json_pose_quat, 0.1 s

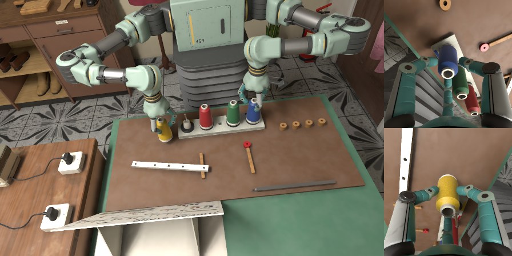R 391 -229 108, -1 0 -100, -94 35 0, 40, tips 0 -28 146, 24 13 146, -25 14 146. L 352 133 129, 0 0 -100, 100 4 0, 48, tips 0 33 146, 27 -16 146, -27 -16 147. Base. Camera 1073 -63 878, -64 -5 -76, 6 99 -12
{"right": {"position": [0.391, -0.229, 0.108], "rotation": [0.003, 0.569, -0.822, 0.000], "gripper": 0.040, "thumb": [0.000, -0.028, 0.146], "index": [0.024, 0.013, 0.146], "middle": [-0.025, 0.014, 0.146]}, "left": {"position": [0.352, 0.133, 0.129], "rotation": [0.000, 0.692, 0.722, -0.002], "gripper": 0.048, "thumb": [0.000, 0.033, 0.146], "index": [0.027, -0.016, 0.146], "middle": [-0.027, -0.016, 0.147]}, "base": [0.000, 0.000, 0.000]}

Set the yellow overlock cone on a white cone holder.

{"right": {"position": [0.381, -0.208, 0.168], "rotation": [0.003, 0.621, -0.783, 0.000], "gripper": 0.025, "thumb": [0.000, -0.018, 0.142], "index": [0.010, 0.005, 0.141], "middle": [-0.011, 0.006, 0.140]}, "left": {"position": [0.366, 0.134, 0.159], "rotation": [0.000, 0.577, 0.817, -0.002], "gripper": 0.061, "thumb": [0.000, 0.038, 0.146], "index": [0.033, -0.019, 0.146], "middle": [-0.034, -0.019, 0.147]}}
